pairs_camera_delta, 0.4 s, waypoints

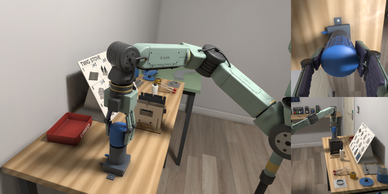R -84 114 642, -10 90 42, 92 24 -30, 60. Camera 514, 10 -90 -41

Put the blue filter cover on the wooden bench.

position x=+0 y=+0 z=+0 rotation rx=+3.2 ry=-28.3 rz=-13.1 grip=-14
